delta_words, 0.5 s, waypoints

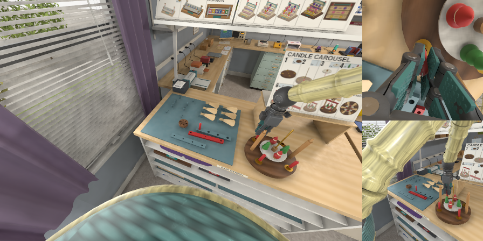R 440 546 440, 1 100 0, -26 0 -97, 8. Camera 661, 0 72 69, 100 0 0

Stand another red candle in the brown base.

R down 12 close 8
